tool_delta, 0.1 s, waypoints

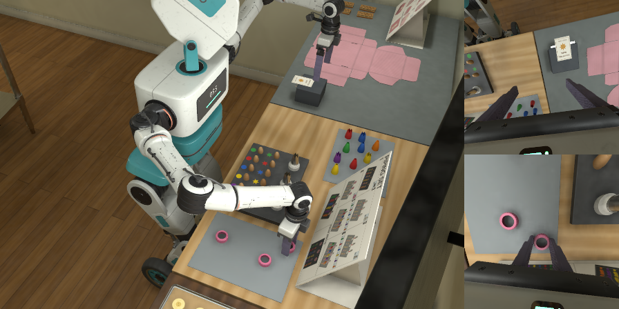R 206 1207 779, 0 100 0, 53 0 85, 40. L 375 990 1461, 0 100 0, 44 0 90, 128. Base. Camera 1223, 1 71 70, 100 -2 0

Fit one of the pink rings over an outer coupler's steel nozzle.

R500500500500500500473 B500500500
